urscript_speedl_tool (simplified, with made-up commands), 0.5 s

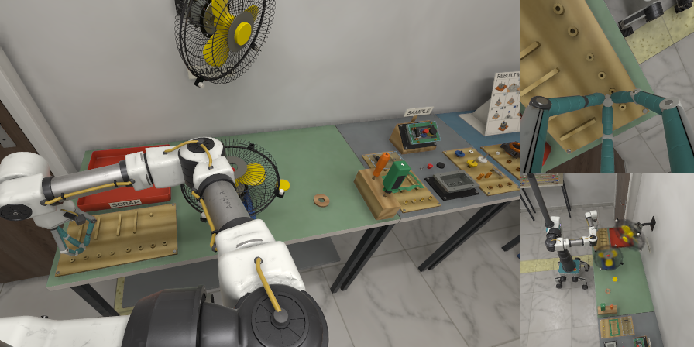R -468 727 390, -1 100 0, -75 -1 -67, 8, tips 0 -10 198, 10 6 199, -8 5 199. Base. Camera 1601, 4 72 69, 100 -6 0

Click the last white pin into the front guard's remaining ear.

speedl(in_tool([0.043, -0.198, -0.115, -0.03, -0.04, -0.16]), a=5)
rq_move(247)
set_thumb([0.000, 0.000, 0.000])
set_index([0.000, 0.000, 0.000])
set_middle([0.000, 0.000, 0.000])
set_base([0.000, 0.000, 0.000])
